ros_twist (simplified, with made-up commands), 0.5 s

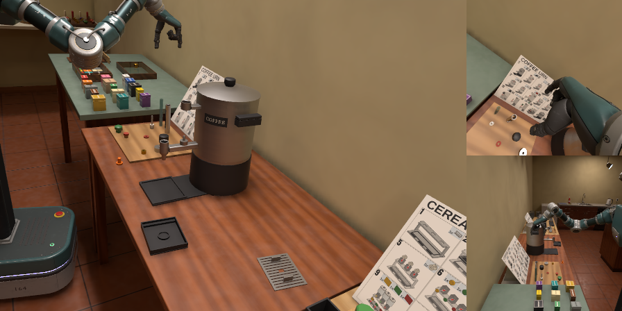R 619 -38 389, 1 4 -100, 95 30 2, 55, tips 15 -2 125, 15 93 125, 7 43 74, -10 40 66, -21 39 60. Base. Camera 448 -1479 656, 29 85 -45, 96 -27 12

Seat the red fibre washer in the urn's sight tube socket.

twist: {linear: {x: -0.057, y: -0.033, z: -0.202}, angular: {x: 0.31, y: -0.01, z: -0.47}}
gripper: {position: 0.025}
thumb: {thumb_x: 0.002, thumb_y: 0.032, thumb_z: -0.036}
index: {index_x: 0.004, index_y: -0.032, index_z: -0.030}
middle: {middle_x: 0.000, middle_y: 0.000, middle_z: 0.000}
ring: {ring_x: 0.000, ring_y: 0.000, ring_z: 0.000}
little: {little_x: 0.000, little_y: 0.000, little_z: 0.000}
cmd_vel: {linear: {x: 0.000, y: 0.000}, angular: {z: 0.000}}
